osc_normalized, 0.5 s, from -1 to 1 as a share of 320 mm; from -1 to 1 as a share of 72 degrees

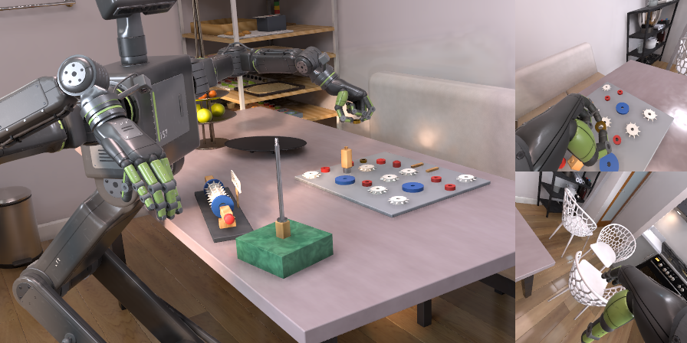R 298 -461 268, 0 0 -100, 94 -35 0, 96, tips 15 -12 123, 21 106 124, 4 106 125, -13 107 122, -28 104 102. L 449 398 181, 20 -37 -91, -88 -47 0, 8, tips 18 -30 106, 18 -62 108, 6 -45 64, -10 -42 58, -22 -41 52. Base. Camera 816 -1284 604, -35 89 -30, 93 35 -8

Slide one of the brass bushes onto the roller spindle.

[0.000, -0.001, 0.000, 0.000, 0.000, 0.000, -1.00, 0.000, 0.000, 0.000, 0.000, 0.000, 0.000, 0.000, 0.000, 0.000, 0.000, 0.000, 0.000, 0.000, 0.000, 0.000, -0.043, -0.413, 0.112, 0.002, 0.003, -0.389, 0.92, 0.000, 0.000, 0.000, 0.000, 0.000, 0.000, 0.000, 0.000, 0.000, 0.000, 0.000, 0.000, 0.000, 0.000, 0.000, 0.000, 0.000, 0.000]
